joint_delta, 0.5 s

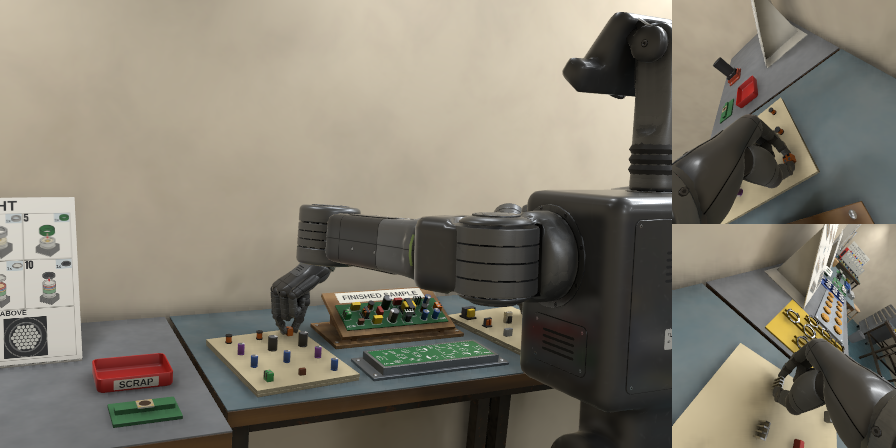R joints 99 28 -111 72 69 -95 128, 598 -283 838, 0 0 -100, 14 -99 0, 4, tips 15 33 123, 16 60 125, 6 44 70, -10 40 62, -21 40 56. L joints 89 18 -94 50 60 -104 127, 623 268 829, 0 0 -100, 11 -99 0, 0, tips 15 -35 124, 16 -57 126, 6 -44 70, -10 -40 62, -21 -40 55. Torso joints 233. Camera -658 727 1301, 90 -38 -19, -38 -92 6

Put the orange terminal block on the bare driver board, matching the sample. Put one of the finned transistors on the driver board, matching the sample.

R532505500511518481489496t502515495i502486495m500500495r500500496l500501496 L524508511518504472493499t502484494i503517494m500500495r500500496l500499497
